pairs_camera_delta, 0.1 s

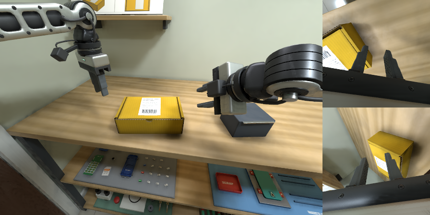R 121 -30 384, -33 10 94, 0 99 -11, 36. L -208 -60 446, 0 83 56, -76 -36 54, 35. Base. Head 0 34. Camera 1138, 0 -83 -56

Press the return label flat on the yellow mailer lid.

R: position x=+49 y=-5 z=-1 rotation rx=-1.0 ry=+2.1 rz=-0.5 | L: position x=+43 y=-4 z=+11 rotation rx=+0.6 ry=-8.7 rz=-5.9 | base forward=+0 left=+0 turn_left=+0.0
